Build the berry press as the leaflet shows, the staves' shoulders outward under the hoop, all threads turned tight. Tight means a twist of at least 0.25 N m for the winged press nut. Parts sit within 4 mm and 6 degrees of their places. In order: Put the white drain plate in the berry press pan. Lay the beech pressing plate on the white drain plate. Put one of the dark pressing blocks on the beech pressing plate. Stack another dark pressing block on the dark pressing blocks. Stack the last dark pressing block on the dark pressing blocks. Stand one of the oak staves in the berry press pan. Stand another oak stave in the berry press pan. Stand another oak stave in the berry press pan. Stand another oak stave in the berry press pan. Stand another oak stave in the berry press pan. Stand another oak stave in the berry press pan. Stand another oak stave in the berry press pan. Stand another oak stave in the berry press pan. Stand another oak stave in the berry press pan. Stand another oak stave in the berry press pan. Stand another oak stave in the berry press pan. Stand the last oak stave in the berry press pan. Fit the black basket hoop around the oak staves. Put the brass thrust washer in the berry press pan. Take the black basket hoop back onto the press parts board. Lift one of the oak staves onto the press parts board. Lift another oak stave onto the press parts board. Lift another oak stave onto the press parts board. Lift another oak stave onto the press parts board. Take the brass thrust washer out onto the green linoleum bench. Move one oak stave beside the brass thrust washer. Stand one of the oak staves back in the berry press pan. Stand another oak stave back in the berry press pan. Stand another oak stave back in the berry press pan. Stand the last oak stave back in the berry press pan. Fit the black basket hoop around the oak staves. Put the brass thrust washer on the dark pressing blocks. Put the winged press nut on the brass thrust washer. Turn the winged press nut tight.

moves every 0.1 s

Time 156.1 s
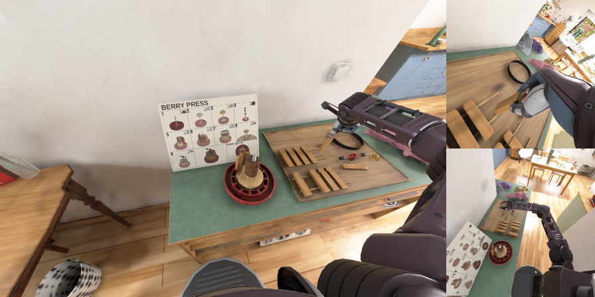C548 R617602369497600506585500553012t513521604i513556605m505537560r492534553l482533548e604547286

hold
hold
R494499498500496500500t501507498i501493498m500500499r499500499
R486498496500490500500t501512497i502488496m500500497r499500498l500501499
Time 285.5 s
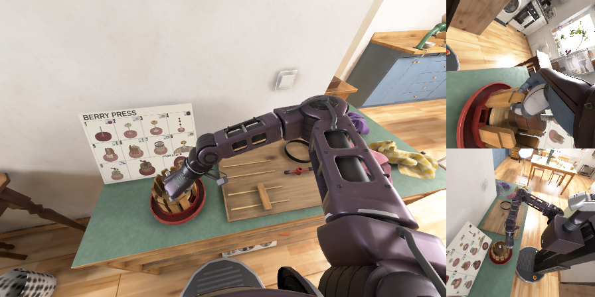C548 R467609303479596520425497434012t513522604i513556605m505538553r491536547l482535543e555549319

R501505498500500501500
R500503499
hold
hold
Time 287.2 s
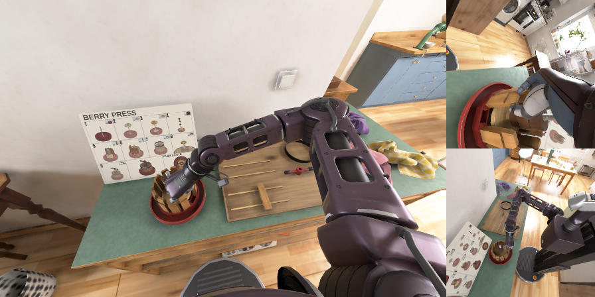C548 R468610303478596520425497434017t513519604i514559606m505538553r491536547l482535543e556549319

R504484501500501500500i499502500m500499505r500498503l500499503
R513485503499503499500t500499500m500498506r500497504l501497504
R524491507498506498500m500499506r500497504l500499503e525490492
R538500512496509497500m500500505r500500505l501498503
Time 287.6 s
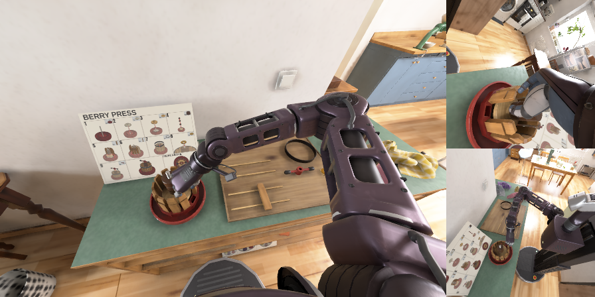C548 R473604304480596519423497437018t513518604i513561606m505536559r491533551l482533546e562546317

R551511517495512496500
R559519519494514495500l501499502
R563524520494514495500e553512471
R563525521494514495500r500500501e548511469
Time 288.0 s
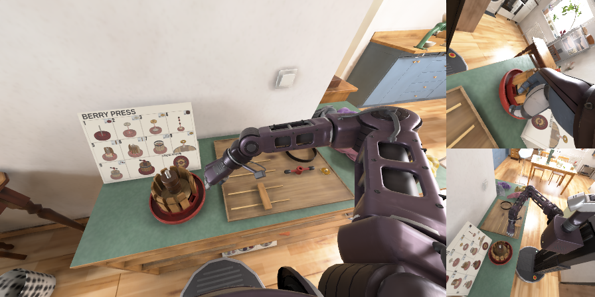C548 R497611313489598514412497453018t513518604i513561606m505536562r491534555l482532549e581548309

R563524521494514496500l500500501e543510467
R563524521493515496500
R565525521493515496500
R561524520493514497500l500501501
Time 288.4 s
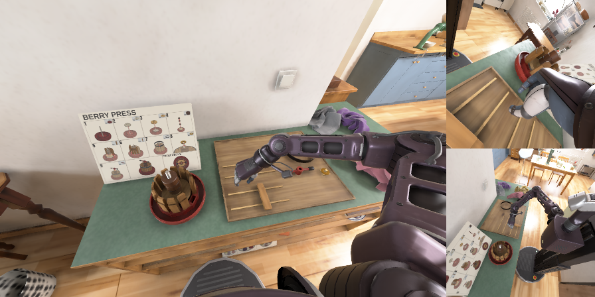C548 R522621321495600506404497472019t513518604i513561606m505536562r492534556l482532550e596554296

R555521518494512497500
R543516515495510498500
R530511511497507498500
R517507506498504499500
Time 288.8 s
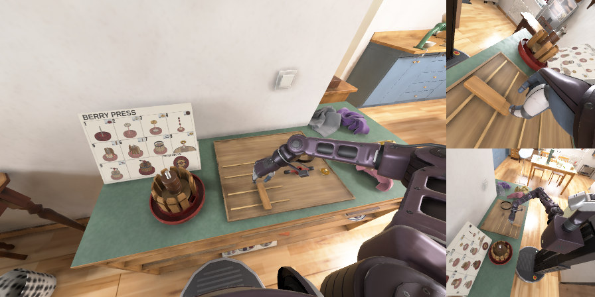C548 R537627326498600501401498483019t513518604i513561606m505536562r492534556l482533550e602557289

R507503502499502499500
hold
hold
hold
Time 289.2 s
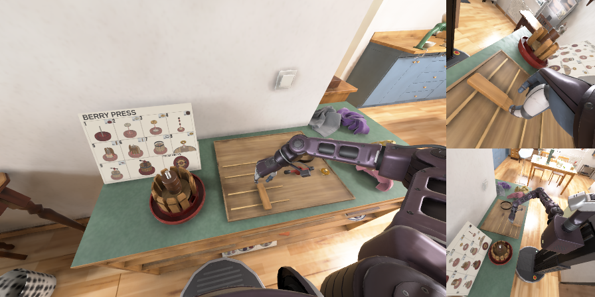C548 R539628327498600500401498485019t513518604i513561606m505536562r492534556l482533550e602557288

R499506501
R499514502
R499522501500499499500e493505509
R499524500
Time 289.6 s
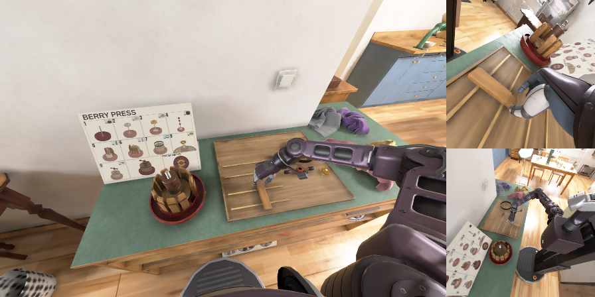C548 R539633327499600500401499484019t513518604i513561606m505536562r492534556l482533550e601558290

R499519499
R499513498
hold
hold
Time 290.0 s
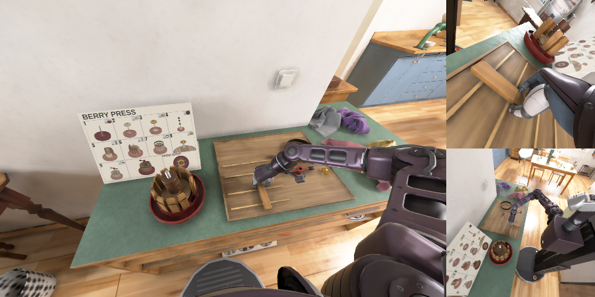C548 R539638327499600500401499484019t513518604i513561606m505536562r492534556l482533550e599560292

hold
Rt500504500i500494500
hold
Rt500504500i500494500
Rt500501500i500496499
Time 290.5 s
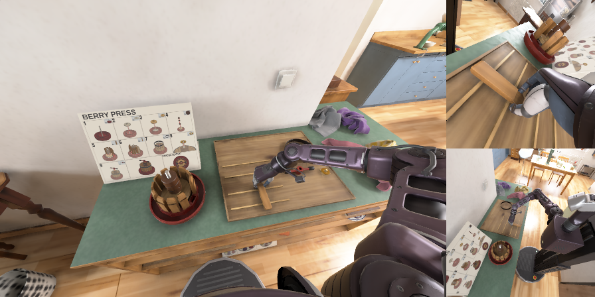C548 R539638327499600500401499484014t513520604i513557606m505536562r492534556l482533550e600560292

Rt500502500i500496499m500500499r500500499l500500499
Rm500500498r500500498l500500498
R500498499501500500500t500504499i500496499
R500495498503500500500m500500498r500500498l501500498
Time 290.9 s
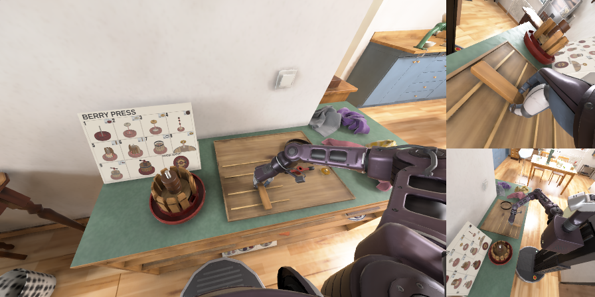C548 R539637327499600500401499484013t513520605i512556605m505536560r492534554l482533549e600560291

R500490497505500500500
R499485494507500500500
R500479492508500501500
R500473489507500501500
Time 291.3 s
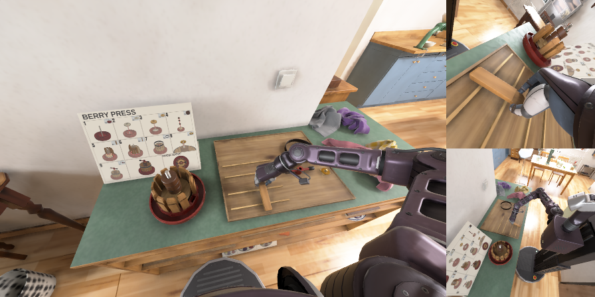C548 R539631325498600510401500484013t513520604i512556605m505536559r492534553l482533548e603557287

R501468486505500501500
R501465483503500500500
R502463481502500500500
R502462481
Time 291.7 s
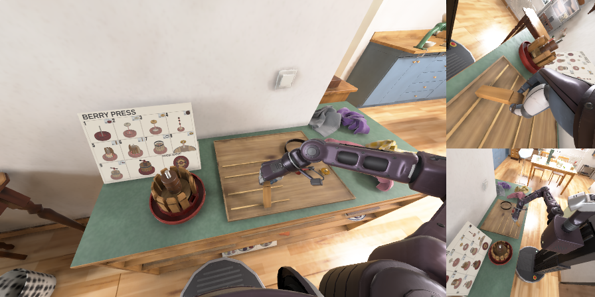C548 R540617319498599515401500484013t513520604i512556605m505536559r492534553l482533548e609554278

R501463483
R501466486
R500473489
R500480492
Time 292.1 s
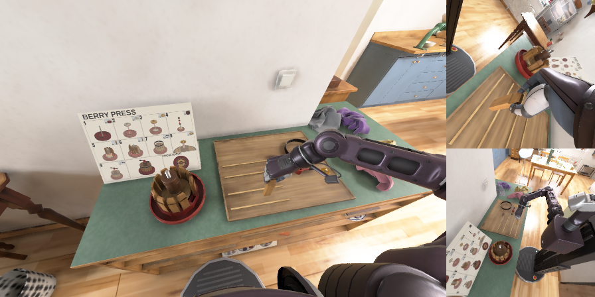C548 R541605314498599515401500484013t513520604i512555605m505536559r492534553l482533548e612552270

R499488496
R499495498
hold
hold
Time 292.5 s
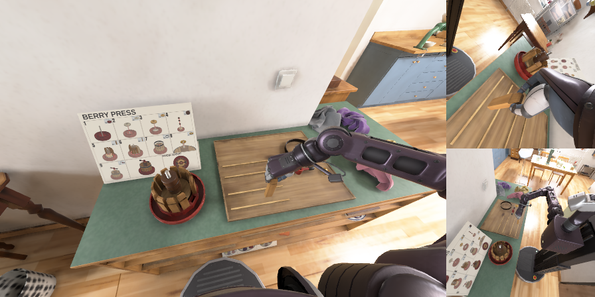C548 R541603313498599514401500484012t513521604i513555605m505536559r492534553l482533548e613552269

hold
hold
R499500501
hold
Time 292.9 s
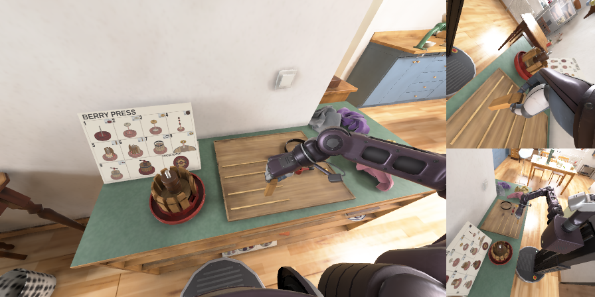C548 R541603313498599514401500484011t513522604i513554605m505536559r492534553l482533548e613552269

hold
hold
R492499499500497500500t500504499i501497499
R483498498499492500500t500509498i501492498m500500498r500501498l500501499
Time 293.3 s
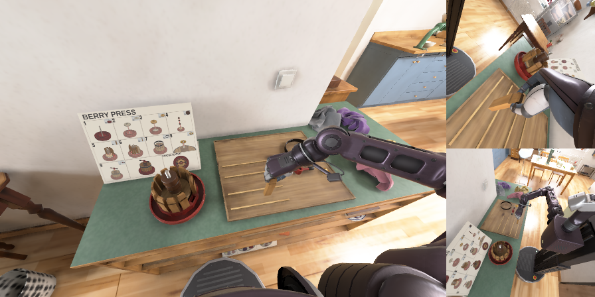C548 R540603313497599514402500482009t513523604i513553605m505536559r492534553l482533548e612551270

R469497497499485500500t500511497i501490497m500500497r500500498l500500498e486494531
R457496497498479500500r500500498l500500498e477491545
R445496496498473500500m500500497r500500498l500500498e464489559
R436495495498469499500t501510498r500500498
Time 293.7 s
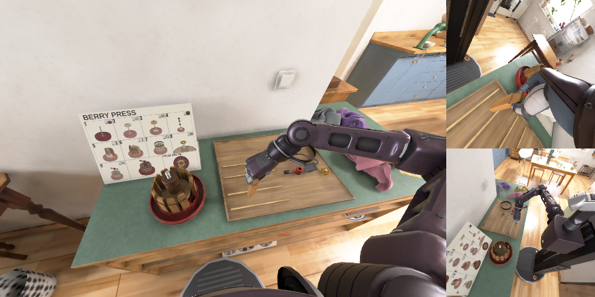C548 R523602312494599510412500453008t512524604i513552605m505537555r492534550l482534545e604549287

R431494494498467499500m500500498r500500498l500501498
R430494494498466499500
R431495493498466499500e423497553
R433496493498467499500m500501499r500501499l500501499e421499543
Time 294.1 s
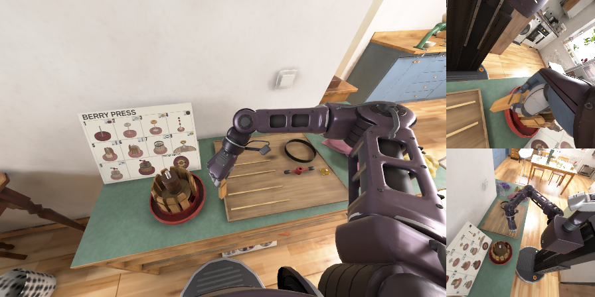C548 R500600309493600505437499423009t512523604i513553605m505536554r492534549l482534544e578547310

R441499494498472499500e425503531
R450502495499477500500e437507520
R465506497500484500500e455507511
R478508498500490500500t502511497r500501499e469506506
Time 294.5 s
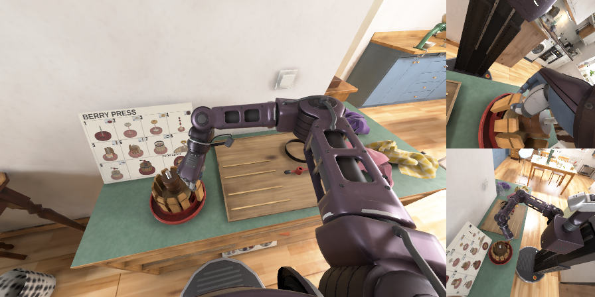C548 R480602307493600500466498406010t512523604i513553605m505537553r492535548l482535543e553549319

R489507499
R494506499
R498504500
hold
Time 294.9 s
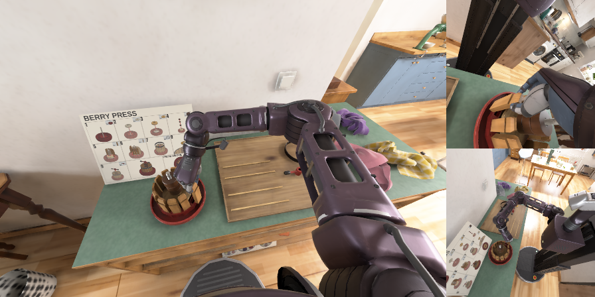C548 R477605308493600500468498405010t513523604i513554605m505537553r492536547l482535543e549551320

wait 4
R499499498
hold
hold
R500500498
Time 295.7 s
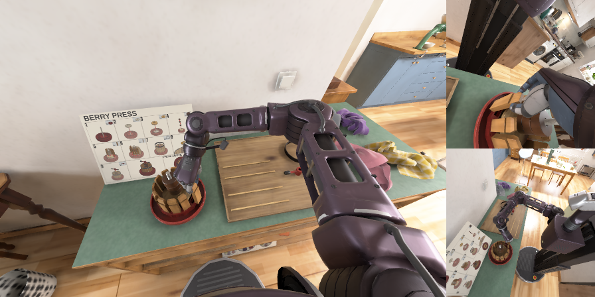C548 R477605308493600500468498405012t513522604i512555605m505537553r492536547l482535543e549551320

hold
hold
R497500500
R495500500
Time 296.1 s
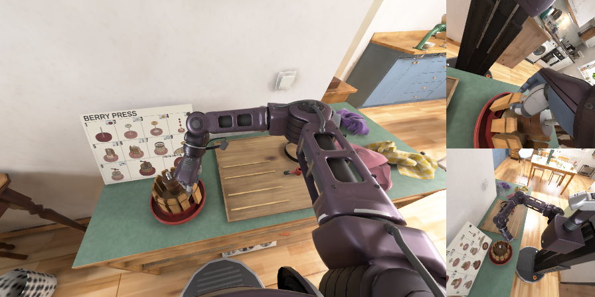C548 R477605308493600500468498405012t513522604i512555605m505537553r492536547l482535543e549551320

R492500501
R490500502
R489501503
R489501502
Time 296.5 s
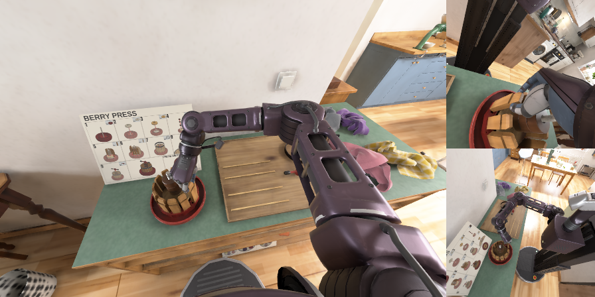C548 R474606309493600500468498405012t513522604i512555605m505537553r492536547l482535543e545552320

R491500502
R493500501
R496500500501501500500
hold
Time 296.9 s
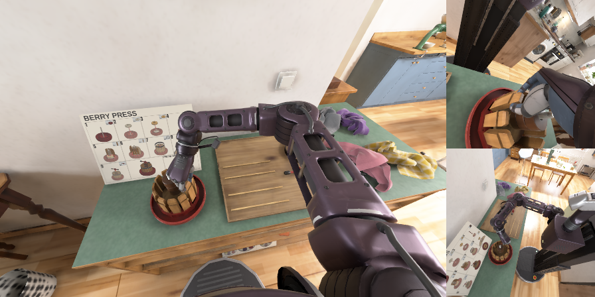C548 R472606309493600500468498405012t513522604i512555605m505537553r492536547l482535543e543553320

hold
R500499499500500500500t500512497i502488497
hold
R499500499
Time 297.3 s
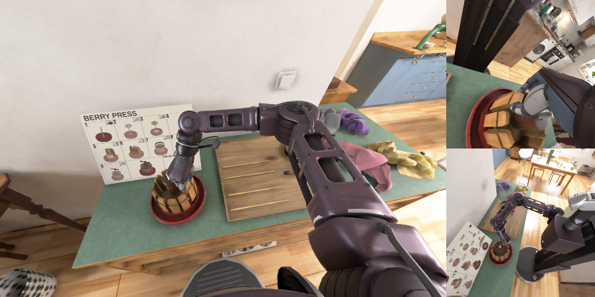C548 R472606309493600500467498405012t513522604i513556605m505537553r492536547l482535543e543552320

R499501499500499500500
R499503499
R499504499
R499505499
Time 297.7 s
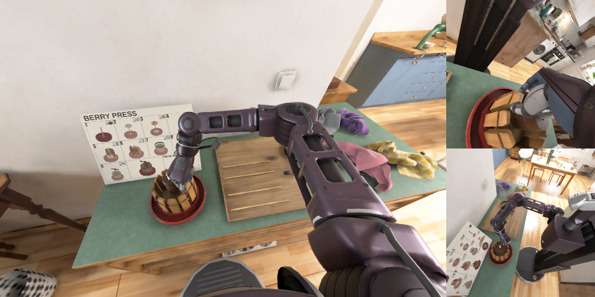C548 R472607309493600500468498405012t512522604i513556605m505537553r492536547l482535543e543553320

R499505499
R500505499
R500505499
R500505499500500501500
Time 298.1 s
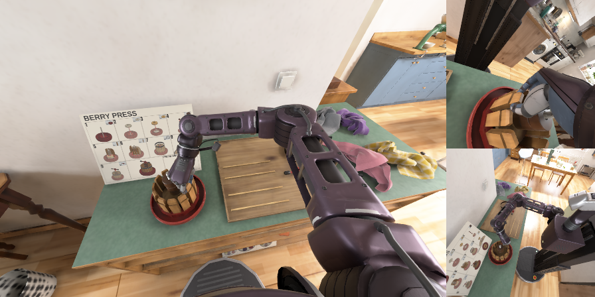C548 R472609310493600500468498405012t512522604i513556605m505537553r492536547l482535543e543555320

R500505499
R501504499500500501500
R501504499500500501500
R501504499
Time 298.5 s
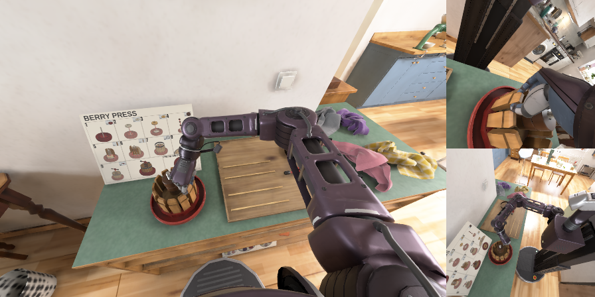C548 R472611310491600500468497405012t512522604i513556605m505537553r492536547l482535543e544556320

R500502499500500501500
hold
hold
Rt501506499i501494499
Rt500501500i500499500
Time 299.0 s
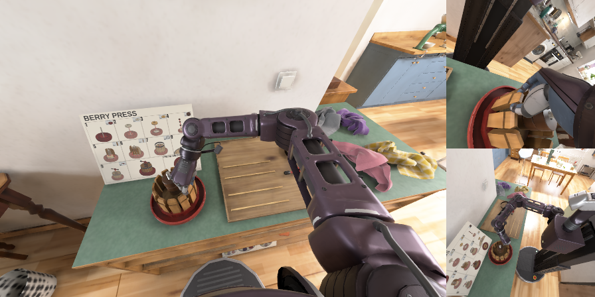C548 R472611310491600500468497405013t513521604i513556606m505537553r492536547l482535543e544557320

Rt500498500i500502500
Rt500496500i500504500
hold
R499500499t500496500
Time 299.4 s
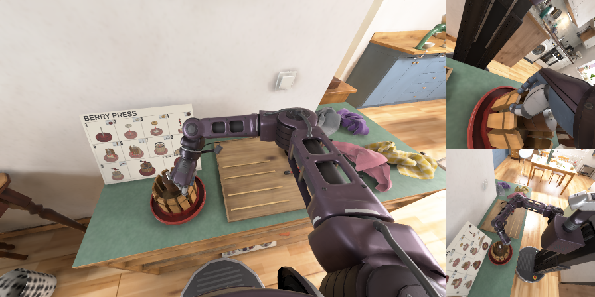C548 R472611310491600500468497405016t513520604i513560606m505537553r492536547l482535543e544557320

hold
Rt499496500
R499497499t499495500
R499492499e501493500
R499485500t499495500e501488501
R499481499
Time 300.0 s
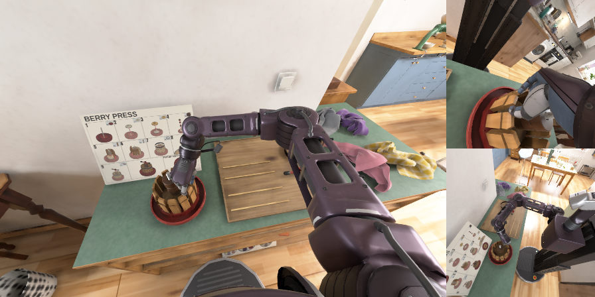C548 R472609310491600500468497405021t512516604i513560606m505537553r492536547l482535543e544555320

R499480499t500501500m500500502r500500501l500500501
R500481499t500503500m500500505r500499503l500498502
R500487499l501498505
Rm500500505r500499505l500499503
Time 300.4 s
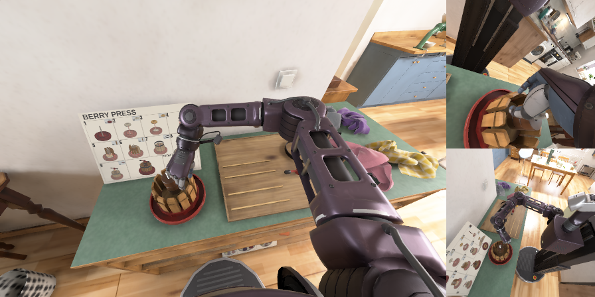C548 R472601310491600500468497405020t512517604i513560606m505537556r492535549l482534544e545549320

Rm500499504
Rr500500503l500500501
Rm500500502
Rr500500501
Rt500498501i500505500m499500504l500500501
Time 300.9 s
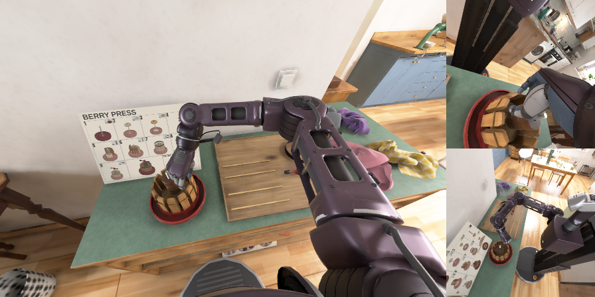C548 R472600310491600500468497405018t512517604i513560606m506537562r492534554l482533548e545549320

Rt500489502i500514501m499504520r500500501
Rt500479500i503519500m499523537l501499502
Rt500476498i505522498m499544537r500500501
Ri506515498m500544522
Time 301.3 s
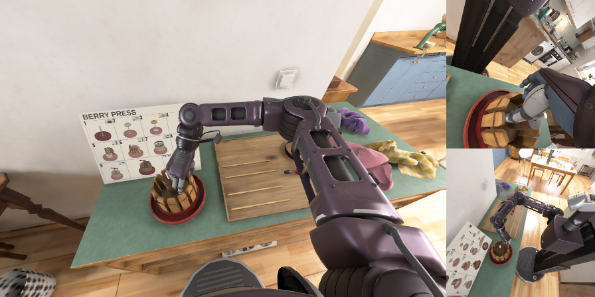C548 R472600310491600500468497405047t512503605i514577606m503548592r492534554l482533549e545549320

Ri505509498m502532506
Rm501515500
hold
hold
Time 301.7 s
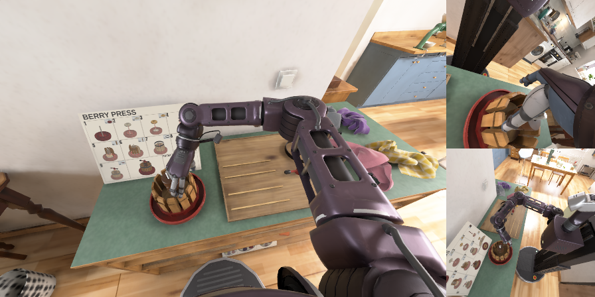C548 R472600310491600500468497405081t512490603i520586605m505589605r492534555l483532550e545549320

Ri500503499
hold
Rt500501501i500501500m500499500
R502499500500503500500t500516501i500488500m500488500
R508499501499507500500i500488501
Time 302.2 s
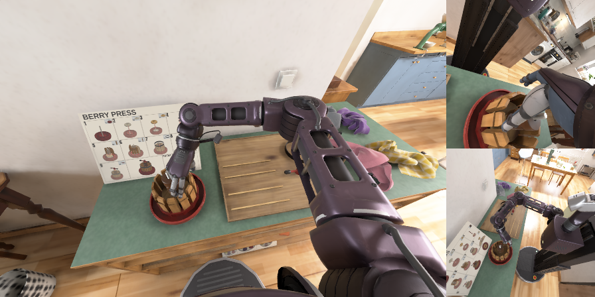C548 R473600310491600500467497406080t512493604i520584606m505586605r492534555l483532550e545549320

R519499504498515501500t501510501i500489500m500488500
R530500508497523501500t501504500i500489500m500488500
R541500511496531502500t500512499i500489500m500488500e561500485
R548500513495536503500t500501498i500490500m500488500e570499476
